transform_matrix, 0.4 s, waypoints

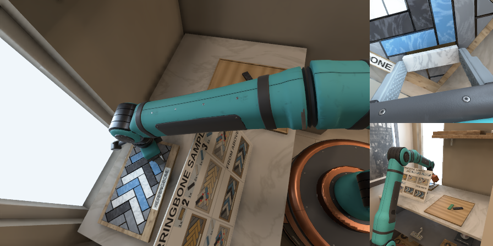R 855 30 50, 0 0 -100, 65 -76 0, 80. Base. Camera 623 198 649, 22 -43 -88, -97 -21 -14
matrix: 0.757 0.653 -0.001 0.855 0.653 -0.757 -0.004 0.030 -0.003 0.002 -1.000 0.050; gripper: 0.080
base: 0.000 0.000 0.000

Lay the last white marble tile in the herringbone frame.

matrix: 0.757 0.653 -0.001 0.855 0.653 -0.757 -0.004 0.029 -0.003 0.003 -1.000 0.043; gripper: 0.070
